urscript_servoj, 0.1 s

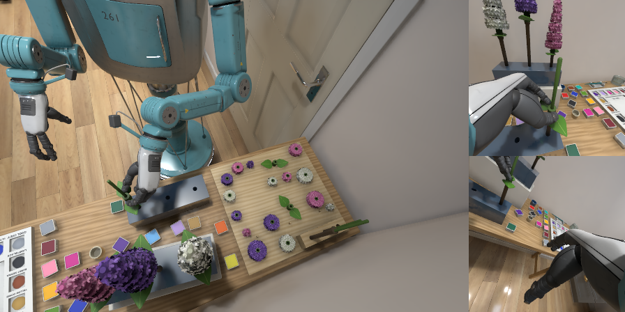R joints 13 3 -16 131 -5 -104 15, 416 -162 172, 0 0 -100, 100 0 0, 96, tips 15 -12 123, 21 106 124, 4 106 125. L joints 31 16 -36 105 3 -68 89, 564 70 189, 37 -59 -71, -85 -53 0, 11, tips 15 -28 124, 15 -65 125, 6 -43 72. Torso joints 407. Base. Camera 713 289 761, -45 6 -89, -6 99 10
servoj([0.2340, 0.0556, -0.2785, 2.2800, -0.0799, -1.8101, 0.2543]) # right
rq_move(0) # right
set_thumb([0.015, -0.012, 0.123]) # right
set_index([0.021, 0.106, 0.124]) # right
set_middle([0.004, 0.106, 0.125]) # right
servoj([0.5327, 0.2743, -0.6206, 1.8341, 0.0477, -1.1893, 1.5600]) # left
rq_move(227) # left
set_thumb([0.015, -0.028, 0.124]) # left
set_index([0.015, -0.065, 0.125]) # left
set_middle([0.006, -0.043, 0.072]) # left
set_torso([0.407])
set_base([0.000, 0.000, 0.0000])

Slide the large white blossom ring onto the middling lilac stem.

servoj([0.2339, 0.0550, -0.2802, 2.2810, -0.0816, -1.8110, 0.2549]) # right
servoj([0.5021, 0.3271, -0.5897, 1.9131, 0.0838, -1.2142, 1.5484]) # left
set_middle([0.006, -0.043, 0.074]) # left
set_base([0.000, 0.000, 0.0004])
